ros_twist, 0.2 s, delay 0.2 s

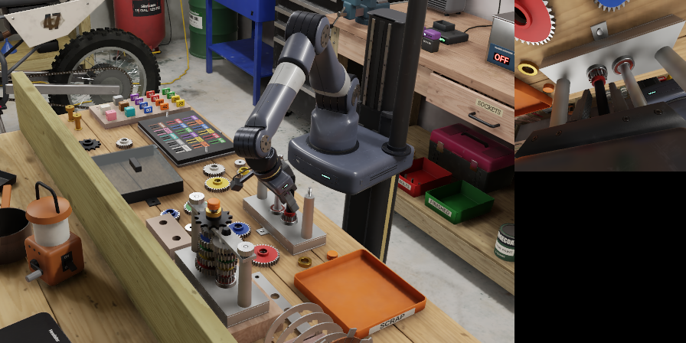R 465 225 87, -49 9 -87, -18 -98 0, 34. Base. Camera 1472 1212 959, -59 -65 -49, -75 66 3

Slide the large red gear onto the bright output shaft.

twist: {linear: {x: 0.196, y: 0.005, z: 0.019}, angular: {x: -0.01, y: 0.00, z: -0.32}}
gripper: {position: 0.039}
cmd_vel: {linear: {x: 0.000, y: 0.000}, angular: {z: 0.00}}
